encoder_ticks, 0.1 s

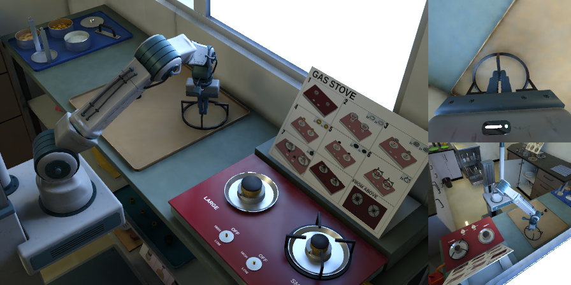R joints 20 49 44 90 -39 57 -9, 617 87 62, 0 0 -100, -72 69 0, 5. Torso joints 454. Base. Camera -189 -1023 1114, 46 60 -66, 79 -61 0
2270,2606,2548,3078,1606,2695,1941,5,454,0,0,2048

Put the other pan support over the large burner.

2287,2584,2559,3087,1619,2706,1928,0,454,0,0,2048
